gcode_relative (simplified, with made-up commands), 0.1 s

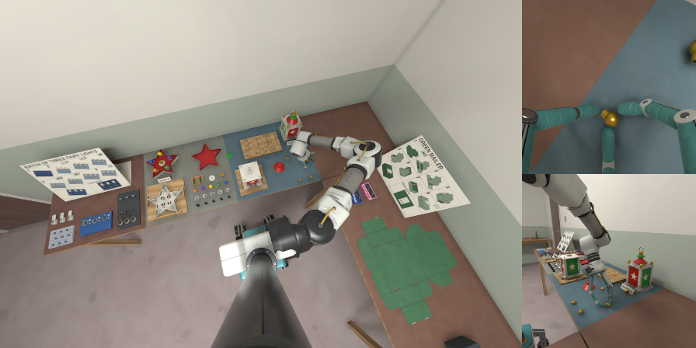R 462 -491 16, 6 -46 -89, -10 88 -46, 27, tips 0 -21 199, 18 9 199, -17 9 199. Base. Camera 36 -25 1143, 35 -10 -93, -28 -96 0

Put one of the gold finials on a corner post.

G91 G1 X0.0 Y0.0 Z0.0 A0.0 B0.0 C0.0 S29.5
